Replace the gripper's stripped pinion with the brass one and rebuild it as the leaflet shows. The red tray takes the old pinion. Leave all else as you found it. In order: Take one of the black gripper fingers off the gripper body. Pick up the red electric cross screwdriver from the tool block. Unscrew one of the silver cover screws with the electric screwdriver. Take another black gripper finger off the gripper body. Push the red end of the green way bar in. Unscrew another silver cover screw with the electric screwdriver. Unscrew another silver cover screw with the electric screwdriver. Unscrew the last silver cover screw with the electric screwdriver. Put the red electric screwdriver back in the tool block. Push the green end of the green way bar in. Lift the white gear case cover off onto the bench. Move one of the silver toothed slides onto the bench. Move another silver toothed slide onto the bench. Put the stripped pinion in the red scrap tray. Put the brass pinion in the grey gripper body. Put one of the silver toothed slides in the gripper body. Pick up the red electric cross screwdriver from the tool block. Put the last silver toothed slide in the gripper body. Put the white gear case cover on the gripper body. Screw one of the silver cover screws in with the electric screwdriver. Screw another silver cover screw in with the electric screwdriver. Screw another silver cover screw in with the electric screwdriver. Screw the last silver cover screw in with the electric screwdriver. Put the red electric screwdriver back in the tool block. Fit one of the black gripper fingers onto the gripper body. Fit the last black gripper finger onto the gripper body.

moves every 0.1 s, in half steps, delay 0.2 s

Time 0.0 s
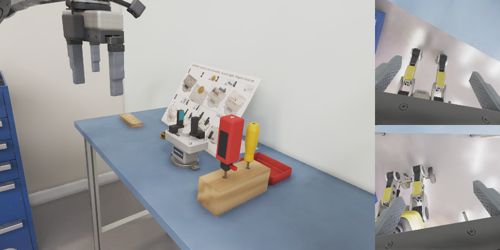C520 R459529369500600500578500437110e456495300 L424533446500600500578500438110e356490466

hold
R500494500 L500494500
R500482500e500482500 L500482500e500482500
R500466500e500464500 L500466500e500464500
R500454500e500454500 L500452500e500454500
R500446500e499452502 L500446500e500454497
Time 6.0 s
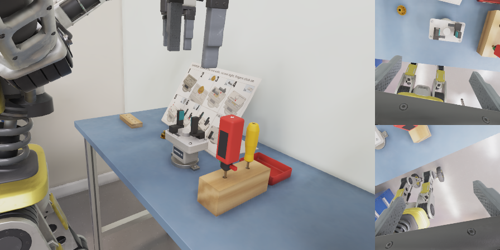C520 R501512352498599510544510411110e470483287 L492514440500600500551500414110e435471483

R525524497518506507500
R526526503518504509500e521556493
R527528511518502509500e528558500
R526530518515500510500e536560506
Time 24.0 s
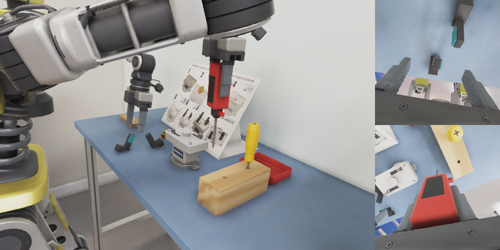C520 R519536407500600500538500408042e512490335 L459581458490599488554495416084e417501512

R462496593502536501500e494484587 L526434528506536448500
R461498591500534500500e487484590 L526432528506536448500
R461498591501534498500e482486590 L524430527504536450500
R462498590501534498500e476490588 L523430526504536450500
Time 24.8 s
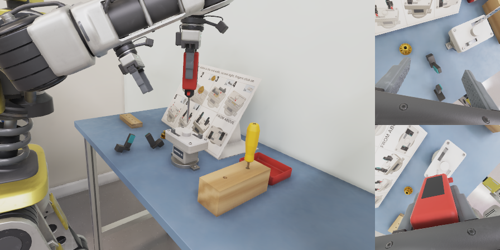C520 R502535446500600500487500401042e506483374 L469552470555582483492485401084e379500519

R467498573501528498500e454506571 L517440521504530457500
R476498555501522498500e462506554 L512452514505524465500
R489498530e479502529 L507472508503514480500
R498498509 L503490502
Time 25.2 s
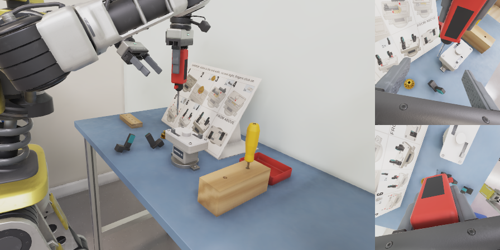C520 R493535464500600500464500407042e496483392 L473537475574559469465495407084e365507517

R501496498500500500500
hold
hold
R500498500
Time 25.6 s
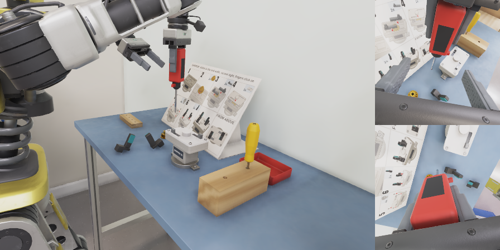C520 R492535468500600500459500409042e494484396 L474533476577553465459500409084e363507516

hold
L500502497
hold
R500498500
hold
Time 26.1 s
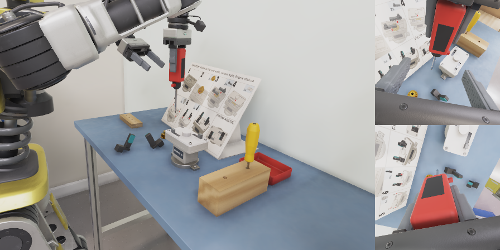C520 R492534468500600500459500409042e494484396 L474534476577553465459500409084e363507516

hold
R500498500 L522514489
L545528479
L558536475
L560536476
L557536476
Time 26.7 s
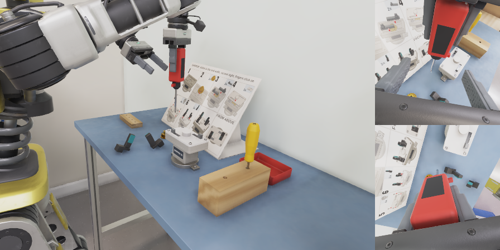C520 R492534468500600500459500409042e493484396 L479537474577553465459500409084e369506518

L552534480
L542526490
L529516502
L517506514
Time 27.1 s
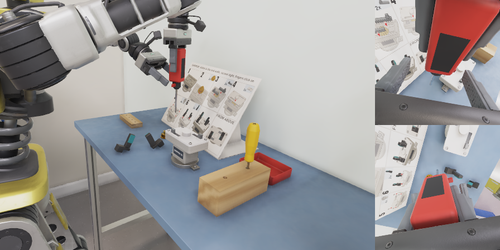C520 R492534468500600500459500409042e493484396 L492545469577553465458500409084e385504520

L511500519e504492498
L506498512
R500498497499500502500 L502496504
L492498488
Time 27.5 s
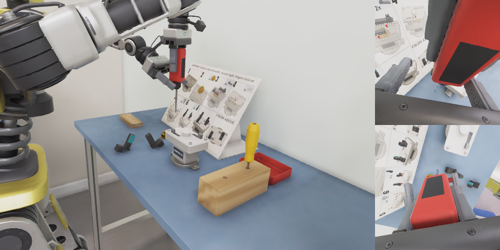C520 R492534469501600500459501409042e493484396 L496547471577553465458500409084e389504519

L481494482
L463482496
L448466514
L434456525
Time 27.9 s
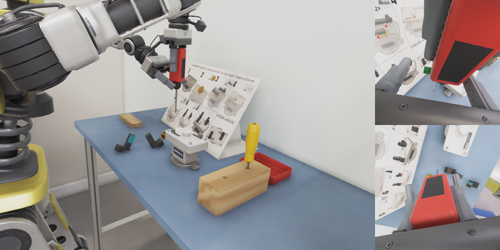C520 R492534468500600500459500409042e493484396 L495546469577553465459500409084e388503519

L432454525
L440460521
L453468517
L474482510
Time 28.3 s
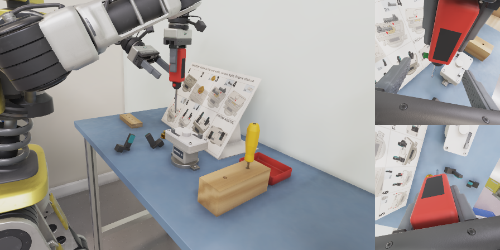C520 R492534468500600500459500409042e494484396 L482538474577553465459500409084e372505518

hold
hold
hold
hold
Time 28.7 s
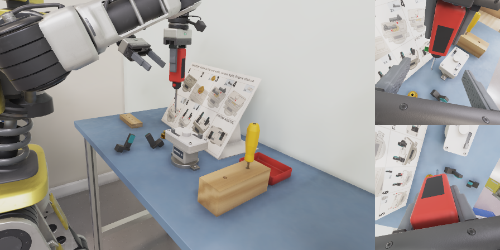C520 R492534468500600500459500409042e494484396 L475533476577553465459500409084e364507516

hold
R495500478500486500500
R491502454500470500500
R489502443500462500500
R489502443500462500500
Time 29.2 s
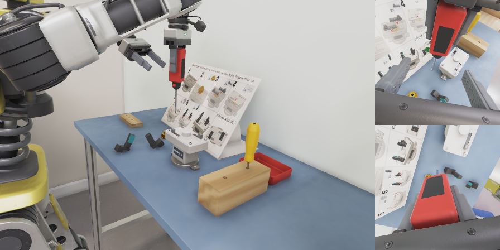C520 R492535467500600500463500407042e495484395 L475533476577553465459500409084e364507516

R490502446500462500500
R490502446499464502500
R490502446499464502500
R490502451500468500500e518496458
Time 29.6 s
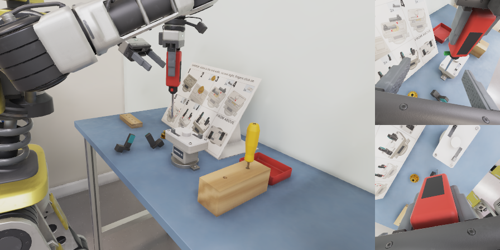C520 R490536455500600501490501400042e502483383 L475533476577553465459500409084e364507516

R495502471500480500500e509494476
R497500490
hold
hold
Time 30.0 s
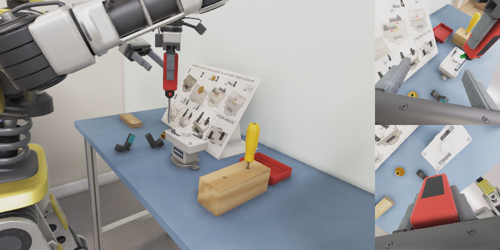C520 R488537445500600501512501401042e506482375 L475533476577553465459500409084e364507516

hold
hold
R500512500
R502526501
R502526501
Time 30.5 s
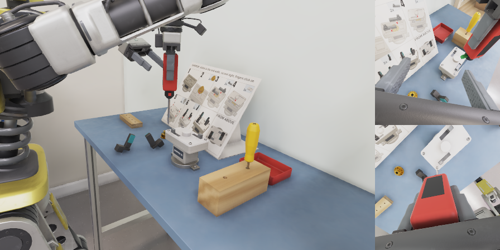C520 R488537445500600500512500401042e506482375 L475533476577553465459500409084e364507516

R500516500
R498510499
R500510500
R500514500
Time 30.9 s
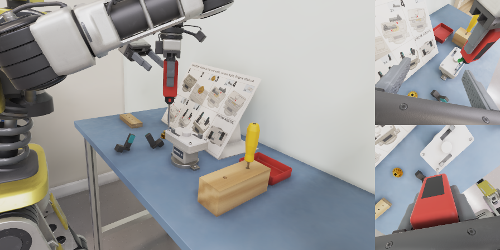C520 R488542445500600500512500401042e507484375 L475533476577553465459500409084e364507516

R500518500
hold
hold
hold
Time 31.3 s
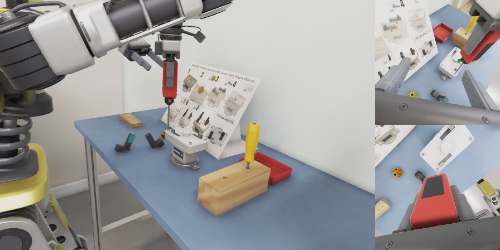C520 R488542445500600500512500401042e507485375 L475533476577553465459500409084e364507516

hold
R503516500
hold
hold
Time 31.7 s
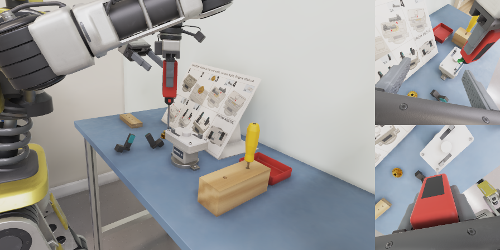C520 R488542445500600500512500401042e507485375 L475533476577553465459500409084e364507516

R500516500
hold
hold
hold
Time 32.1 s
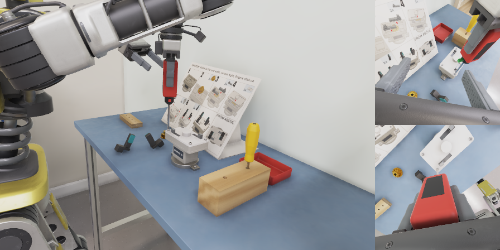C520 R488541445500600500512500401042e507485375 L475533476577553465459500409084e364507516

hold
R502516501
hold
hold
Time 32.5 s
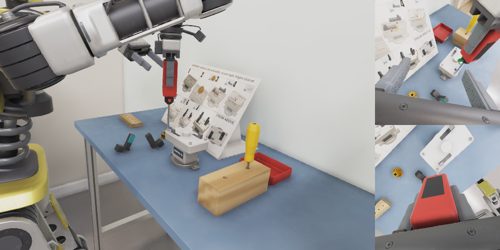C520 R488541445500600500512500401042e507484375 L475533476577553465459500409084e364507516

hold
hold
R500516500
hold
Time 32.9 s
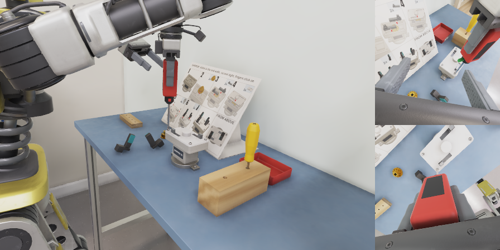C520 R488541445500600500512500401042e507484375 L475533476577553465459500409084e364507516

hold
hold
hold
R503516500
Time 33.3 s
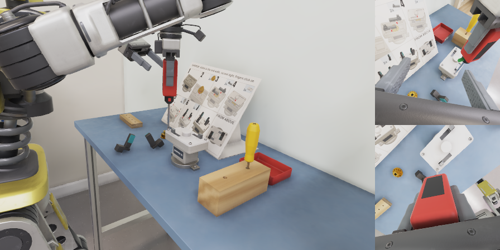C520 R488541445500600500512500401042e507484375 L475533476577553465459500409084e364507516

hold
hold
R500514500
hold
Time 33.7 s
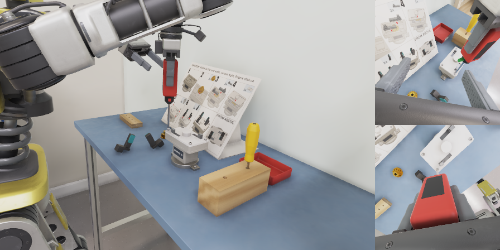C520 R488541445500600500512500401042e507484375 L475533476577553465459500409084e364507516

hold
hold
hold
hold
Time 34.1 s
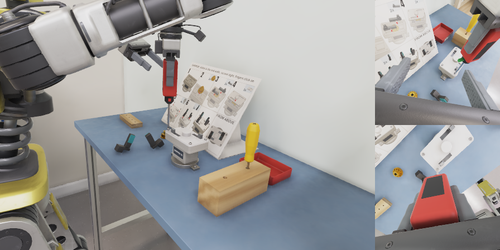C520 R488541445500600501512501401042e507484375 L475533476577553465459500409084e364507516

hold
hold
hold
R502506501
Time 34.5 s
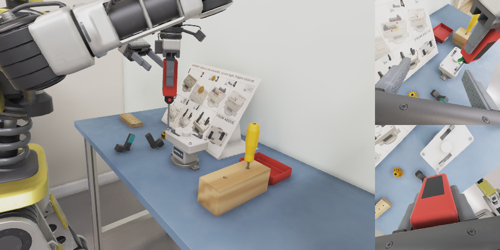C520 R488541445500600501512501401042e507484375 L475533476577553465459500409084e364507516

R503496500
R507480491
R516468477
R535476449
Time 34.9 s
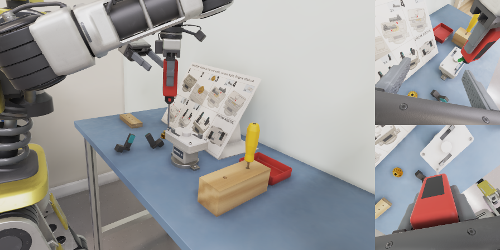C520 R488541445500600500512500401042e507484375 L475533476577553465459500409084e364507516

R554490426
R563498415e520506411
R559504419e513508416
R542514441e509512438
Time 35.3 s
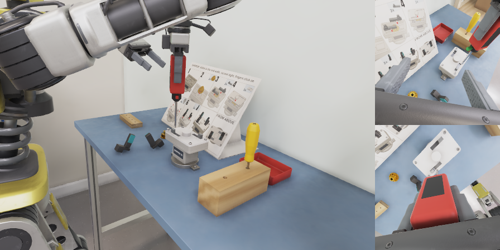C520 R495537435500600501512501401042e510484364 L475533476577553465459500409084e364507516

R526524464
R512522484
R504514495
R500510500
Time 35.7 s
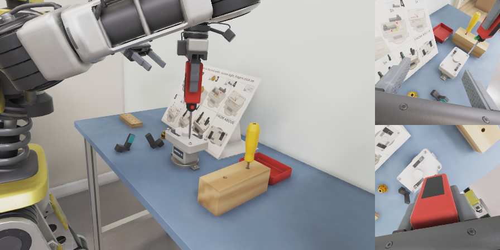C520 R505540422500600501512501401042e513486350 L475533476577553465459500409084e364507516

R500510500
R500514500
R500518500
hold
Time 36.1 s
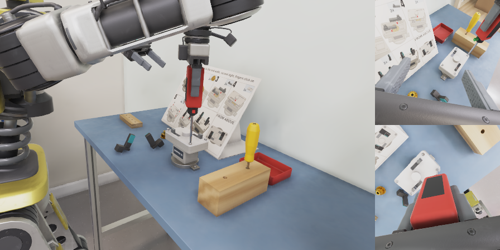C520 R506542421500600500512500401042e513488349 L475533476577553465459500409084e364507516

hold
hold
hold
R502516501
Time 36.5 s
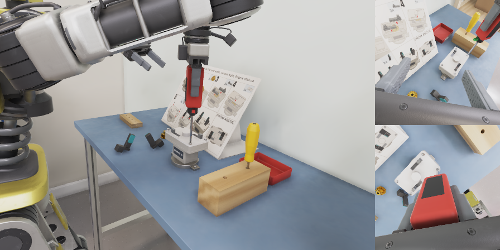C520 R505542421500600500512500401042e513488349 L475533476577553465459500409084e364507516

hold
hold
R500516500
hold
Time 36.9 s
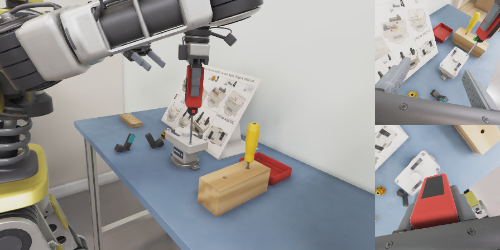C520 R506542421500600500512500401042e513488350 L475533476577553465459500409084e364507516

hold
hold
hold
R502514501
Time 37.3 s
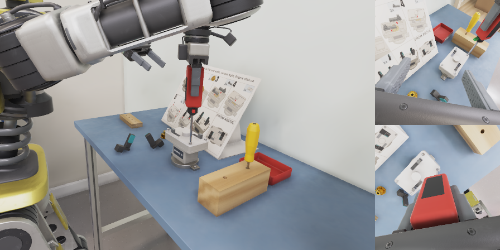C520 R505542421500600500512500401042e513487350 L475533476577553465459500409084e364507516

hold
R500512500
hold
hold
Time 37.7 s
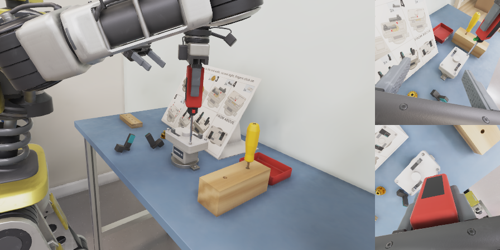C520 R506542421500600500512500401042e513488350 L475533476577553465459500409084e364507516

hold
R502514501
R502516501
hold
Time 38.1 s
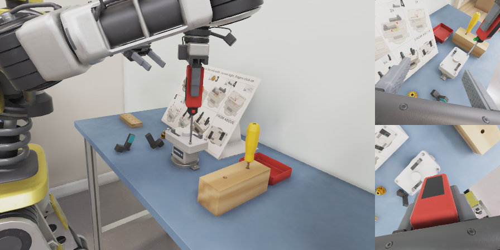C520 R505542421500600500512500401042e513487350 L475533476577553465459500409084e364507516

R500516500
hold
hold
hold
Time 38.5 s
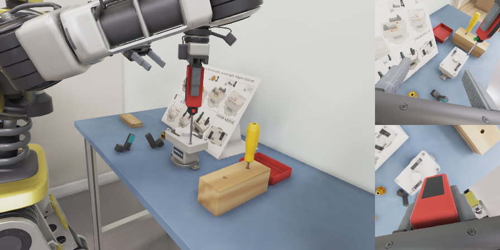C520 R506541421500600500512500401042e513487350 L475533476577553465459500409084e364507516

hold
hold
R502516501
hold
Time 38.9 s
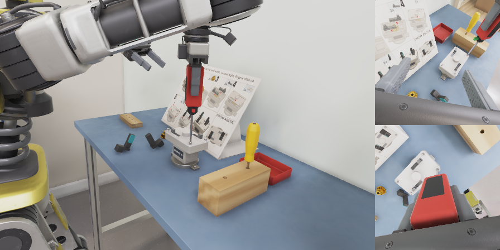C520 R505541421500600500512500401042e513487350 L475533476577553465459500409084e364507516

hold
hold
hold
R501516498
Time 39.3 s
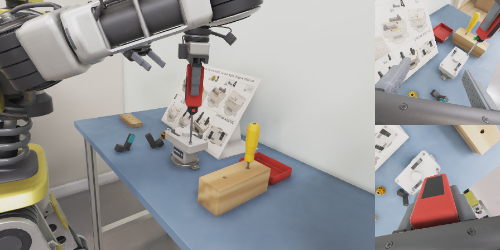C520 R506541421500600500512500401042e513487350 L475533476577553465459500409084e364507516

hold
hold
hold
R502506501
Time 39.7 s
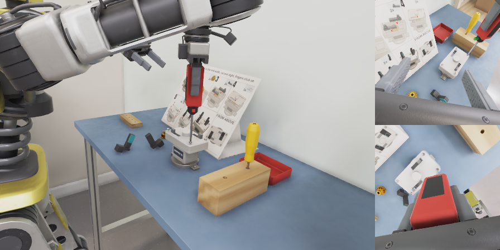C520 R506541421500600501512501401042e513487349 L475533476577553465459500409084e364507516

R502496501
R506482505
R514468511
R538474530
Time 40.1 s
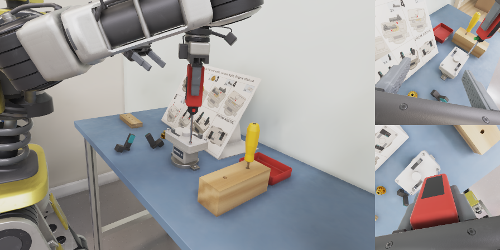C520 R506541421499600500512500401042e513487350 L475533476577553465459500409084e364507516

R558492543
R550514537
R531526522
R514522508
